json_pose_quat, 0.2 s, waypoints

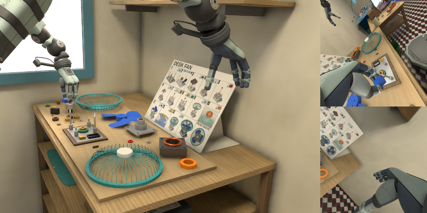R 620 -260 312, 0 0 -100, 100 0 0, 81, tips 13 -10 103, 18 89 104, 3 90 105, -11 90 102. L 406 358 140, -6 9 -99, -37 92 11, 16, tips 12 -24 104, 20 -52 105, 5 -53 105, -9 -36 47. Base. Camera 122 -782 469, 50 81 -30, 86 -52 4
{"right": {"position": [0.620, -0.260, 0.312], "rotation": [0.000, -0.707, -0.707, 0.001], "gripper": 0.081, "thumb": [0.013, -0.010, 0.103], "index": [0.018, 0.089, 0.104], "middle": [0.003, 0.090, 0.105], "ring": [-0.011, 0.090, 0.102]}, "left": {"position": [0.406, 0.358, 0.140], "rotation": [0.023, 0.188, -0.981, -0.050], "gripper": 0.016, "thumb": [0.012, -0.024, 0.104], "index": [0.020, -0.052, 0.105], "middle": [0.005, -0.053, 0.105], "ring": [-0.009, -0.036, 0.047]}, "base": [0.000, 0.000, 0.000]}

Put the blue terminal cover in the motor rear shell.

{"right": {"position": [0.621, -0.261, 0.312], "rotation": [0.001, -0.707, -0.707, 0.000]}, "left": {"position": [0.413, 0.302, 0.148], "rotation": [0.033, 0.140, -0.988, -0.058], "gripper": 0.001, "thumb": [0.013, -0.034, 0.102], "index": [0.019, -0.046, 0.103], "middle": [0.005, -0.049, 0.103]}}
